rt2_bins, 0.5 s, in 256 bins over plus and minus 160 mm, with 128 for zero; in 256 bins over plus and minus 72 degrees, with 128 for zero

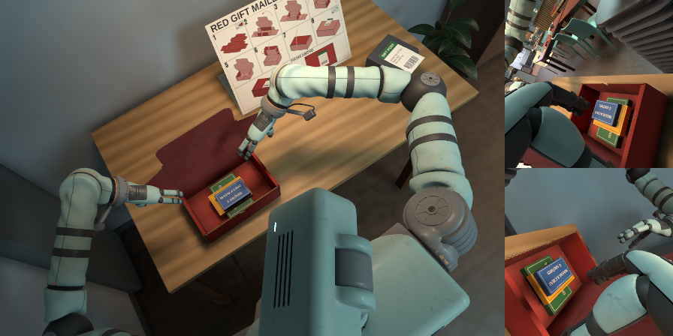R 494 -94 956, 13 13 -98, -21 97 10, 81, tips 13 -8 104, 18 84 106, 3 87 106. L 495 187 964, 13 -16 -98, 48 88 -8, 81, tips 12 9 104, 18 -87 105, 3 -87 105. Base. Camera 53 77 1811, 41 -13 -90, -53 -84 -12

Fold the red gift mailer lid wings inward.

0 139 105 136 127 123 172 0 128 128 128 128 129 128 128 129 128 130 124 130 129 127 117 2 128 128 128 128 127 127 128 128 128 128 128 128
